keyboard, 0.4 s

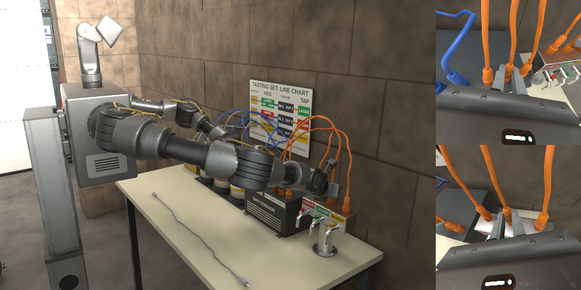R 386 548 1131, 50 52 69, 81 -1 -59, 15. L 236 580 1289, 84 52 16, 18 0 -98, 15. Base. Camera 785, -1 30 95, 100 2 0

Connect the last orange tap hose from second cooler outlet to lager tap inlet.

R> f4 x9 L> f3 s1 x15
